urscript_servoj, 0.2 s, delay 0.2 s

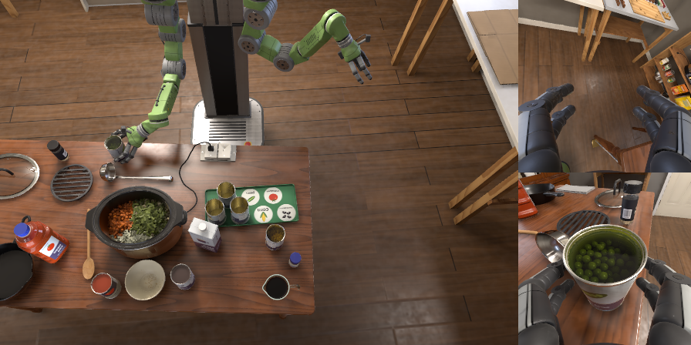R joints 7 -21 43 81 101 88 -51, 493 -441 52, 30 -81 -50, -94 -34 0, 99, tips 18 -58 147, 18 57 147, -18 57 147, -18 -57 147. L joints 69 -13 72 94 136 137 -118, 282 626 303, 38 60 -70, 92 -17 35, 91, tips 18 54 146, 18 -53 147, -18 -54 147, -18 54 146. Torso joints 620. Base. Camera 1360 167 1551, -45 1 -90, 2 100 1
servoj([0.1179, -0.3749, 0.7580, 1.4056, 1.7553, 1.5412, -0.8853]) # right
rq_move(55) # right
set_thumb([0.018, -0.058, 0.147]) # right
set_index([0.018, 0.057, 0.147]) # right
set_middle([-0.018, 0.057, 0.147]) # right
set_ring([-0.018, -0.057, 0.147]) # right
servoj([1.2048, -0.2318, 1.2521, 1.6431, 2.3749, 2.3978, -2.0591]) # left
rq_move(72) # left
set_thumb([0.018, 0.054, 0.146]) # left
set_index([0.018, -0.053, 0.147]) # left
set_middle([-0.018, -0.054, 0.147]) # left
set_ring([-0.018, 0.054, 0.146]) # left
set_torso([0.620])
set_base([0.000, 0.000, 0.0000])

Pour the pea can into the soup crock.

rq_move(83) # right
set_thumb([0.018, -0.051, 0.147]) # right
set_index([0.018, 0.049, 0.147]) # right
set_middle([-0.018, 0.049, 0.147]) # right
set_ring([-0.018, -0.049, 0.147]) # right
set_middle([-0.018, -0.054, 0.146]) # left
